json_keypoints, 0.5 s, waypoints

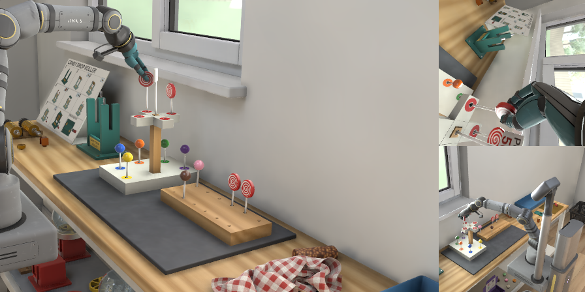R 553 231 315, 50 -32 -80, 49 87 -4, 8, tips 12 27 105, 18 47 105, 4 47 105. Base. Camera -175 -1154 546, 56 78 -26, 82 -57 5
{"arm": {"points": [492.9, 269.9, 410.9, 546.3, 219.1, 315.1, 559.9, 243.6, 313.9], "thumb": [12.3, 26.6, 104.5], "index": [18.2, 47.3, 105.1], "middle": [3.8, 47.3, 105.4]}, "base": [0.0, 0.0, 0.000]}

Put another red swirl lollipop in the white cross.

{"arm": {"points": [495.1, 272.9, 396.7, 549.7, 224.3, 301.1, 559.5, 241.7, 299.8], "thumb": [12.7, 30.4, 103.8], "index": [18.0, 45.0, 104.4], "middle": [3.9, 45.9, 104.8]}, "base": [0.1, 0.0, 0.000]}
